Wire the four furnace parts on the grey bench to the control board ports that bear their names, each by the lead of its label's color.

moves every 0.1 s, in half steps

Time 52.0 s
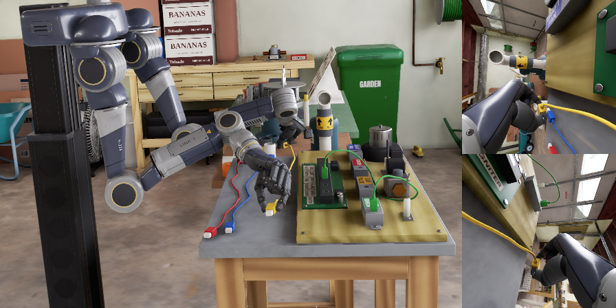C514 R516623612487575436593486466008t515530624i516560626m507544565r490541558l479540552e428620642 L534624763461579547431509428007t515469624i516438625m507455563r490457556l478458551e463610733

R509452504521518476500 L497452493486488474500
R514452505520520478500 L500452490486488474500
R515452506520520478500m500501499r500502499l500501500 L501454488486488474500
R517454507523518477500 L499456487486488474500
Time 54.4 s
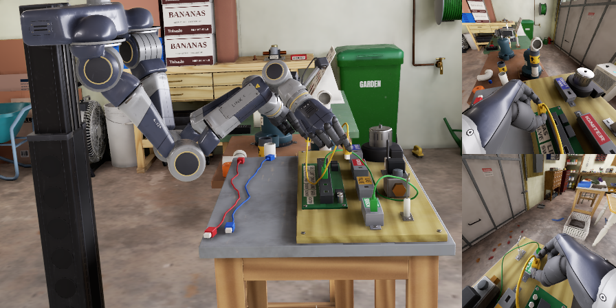C514 R563597633559580506512499401008t515530624i516560626m507545563r490543556l478541551e466604649 L549612728562578496492501400007t515469624i516438625m507455563r490457556l478458551e451612724

R527502514505504493500 L508530496496498492500
R516500509502502497500 L504518498
hold
hold
hold
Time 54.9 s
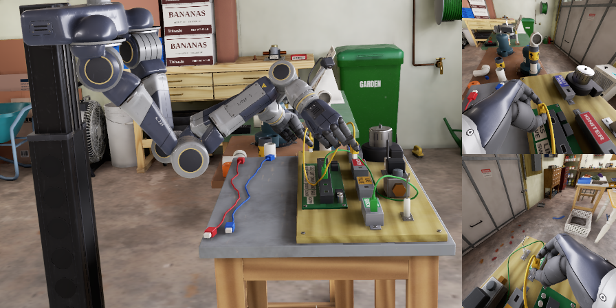C514 R566597635561579507511501401008t515530624i516560626m507545563r490543556l478541551e468602650 L550616728564577495492500400007t515469624i516438625m507455563r490457556l478458551e450613726

hold
hold
L497496501
hold
hold
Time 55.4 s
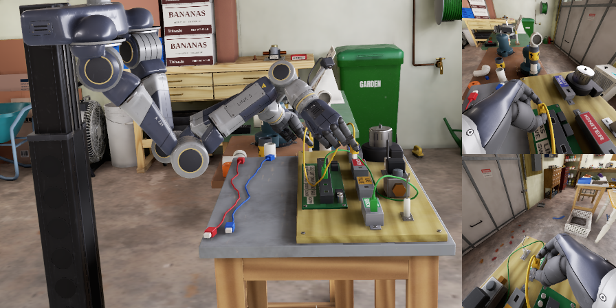C514 R566597635561579507511501401008t515530624i516560626m507545563r490543556l478541551e468602650 L550615728564577495492500400007t515469624i516438625m507455563r490457556l478458551e450613726

hold
L505500496501498498500t501491498i501510497
L512502493
L518502491
